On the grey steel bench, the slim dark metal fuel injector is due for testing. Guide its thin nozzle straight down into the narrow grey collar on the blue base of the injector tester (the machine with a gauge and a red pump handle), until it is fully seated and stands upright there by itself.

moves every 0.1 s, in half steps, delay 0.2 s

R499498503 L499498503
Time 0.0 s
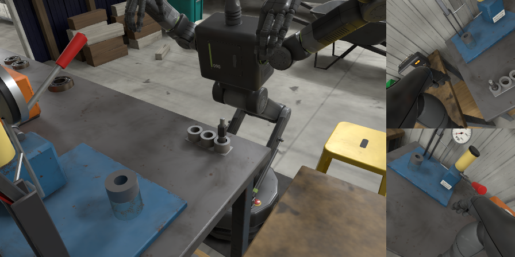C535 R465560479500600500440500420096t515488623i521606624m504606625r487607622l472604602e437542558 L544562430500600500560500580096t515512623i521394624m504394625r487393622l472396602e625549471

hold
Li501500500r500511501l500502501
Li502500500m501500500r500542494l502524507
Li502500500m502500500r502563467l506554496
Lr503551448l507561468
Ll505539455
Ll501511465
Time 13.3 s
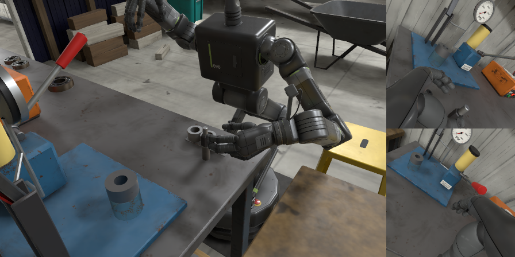C535 R465560479500600500439500420096t515488623i521606624m504606625r487607622l472604602e437542558 L509614408425526561564500577047t515485624i524422625m506422625r490460566l478461560e604646447

L475534525
L479526520t500496500
L484518516t500498500m500501500
L491510509t500492499i500503500m500504499r500500498l501499498
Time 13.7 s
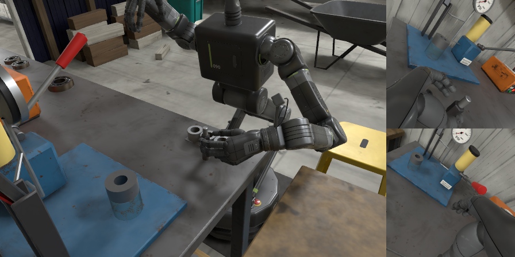C535 R465560479500600500439500420096t515488623i521606624m504606625r487607622l472604602e437542558 L504621412426526562565500576037t515480624i524428625m506428625r490460566l478461560e602650450

L497502505t500499500i500500501m500501500r501500500l501500500
Lt500493499i500503500m500504499r500500499l500500499
Lt500500501i500502500m500502500r500500501l500500501
Lt500502501i500506500m500504501
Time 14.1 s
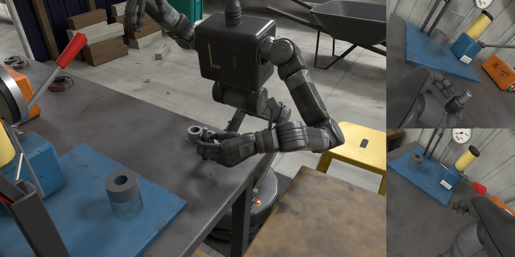C535 R465560479500600500439500420096t515488623i521606624m504606625r487607622l472604602e437542558 L502624414426526562565500576031t515476624i524429626m506430625r490460565l479461559e602651451

Lm500503501
Lt500502500i500505500m500504500
Li500506500m500506500
Li500506500
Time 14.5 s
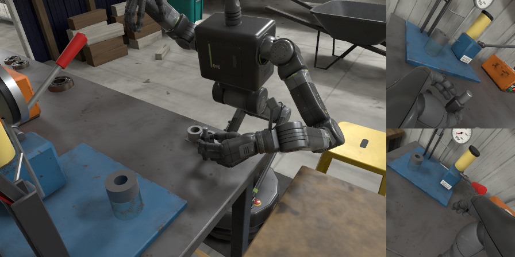C535 R465560479500600500440500420096t515488623i521606624m504606625r487607622l472604602e437542558 L502624414426526562565500576027t515477625i524435626m506434626r490460566l479461559e602651450

Li500506500m500505500
Li500506500m500506500
Li500506500m500506500
Li500501500m500506500
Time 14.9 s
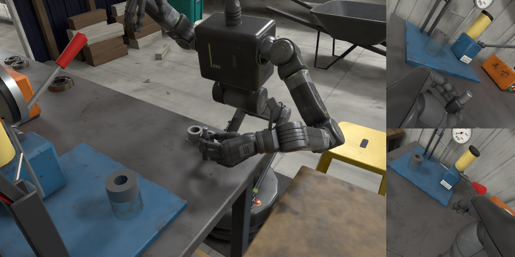C535 R465560479500600500440500420096t515488623i521606624m504606625r487607622l472604602e437542558 L502624414426526562565500576022t515478625i524441626m506440626r490460566l479461560e602651450

Lt501489498i499503498m500502498
Lt501481496i499505497m500504496r500500497l500500497
Lt502476494i498509496m500507495l501500497
Lt501480495r500500497
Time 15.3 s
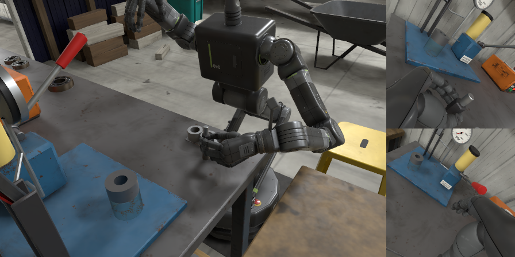C535 R465560479500600500440500420096t515488623i521606624m504606625r487607622l472604602e437542558 L502624414426526562565500576019t515477625i524444625m506443626r490460566l479461559e602651450

Lt501480495i498511496m499510496r500500497l501499498
Ll501500498
Lr500500497l500500498
Lr500500497l500500498
L499490503
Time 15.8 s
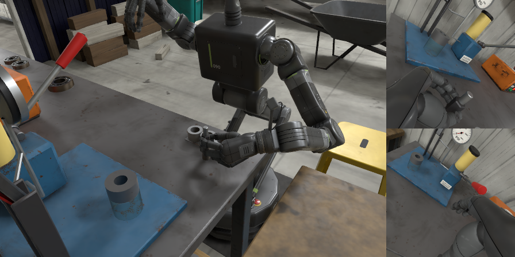C535 R465560479500600500440500420096t515488623i521606624m504606625r487607622l472604602e437542558 L502624414426526562565500576017t515476625i524444625m506443625r490460561l479461555e602651451

L499476503r500499497l500499498
L499454503
L501434504
L499414503t503479494r500499499l500499499
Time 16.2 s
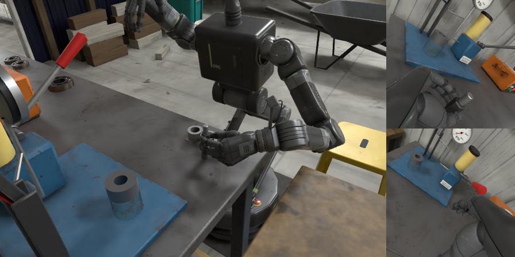C535 R465560479500600500439500420096t515488623i521606624m504606625r487607622l472604602e437542558 L502622413426526562565500576017t514476625i524444625m506443626r490460558l479460553e602650450

L496398499
L485392488500496500500
L475394475500490500500r499499499l500499499
L460410461500484500500
